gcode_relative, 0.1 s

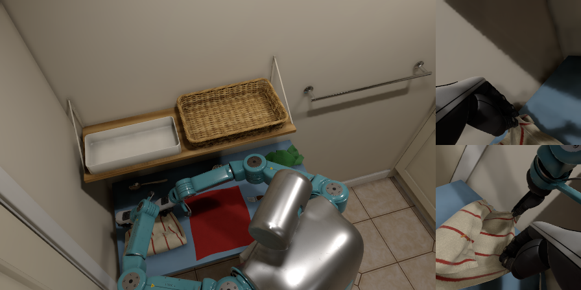R 567 175 91, 8 -4 -100, 60 80 2, 0, tips 14 49 120, 21 52 124, 3 55 124. L 634 317 101, 15 -2 -99, -64 -77 -8, 0, tips 14 -40 124, 22 -47 125, 3 -47 125. Base. Camera -86 397 1386, 48 -39 -79, -67 -75 -3

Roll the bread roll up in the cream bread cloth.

T1 G91 G1 X-8.2 Y3.4 Z4.9 A-0.3 B-0.8 C0.7 S0.0
T2 G91 G1 X-9.1 Y3.9 Z5.0 A-0.8 B-1.9 C0.0 S0.0
